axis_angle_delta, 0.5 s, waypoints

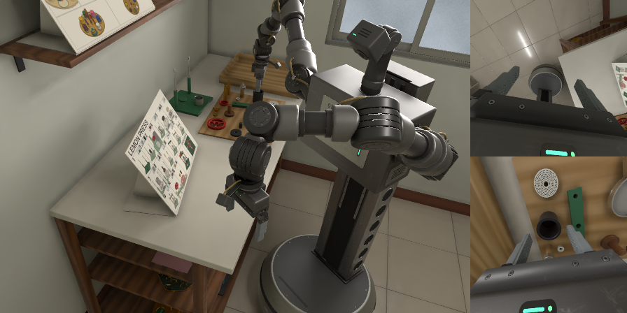R -119 -711 97, 0 0 -100, 75 66 0, 70. L 607 102 289, 0 0 -100, 0 -100 0, 110. Base. Camera 1032 587 1001, -49 -62 -62, -81 59 5

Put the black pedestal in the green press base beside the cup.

right position: 0.0 0.0 -3.9
left position: 0.0 0.0 0.0
base: 0.0 0.0 0.0
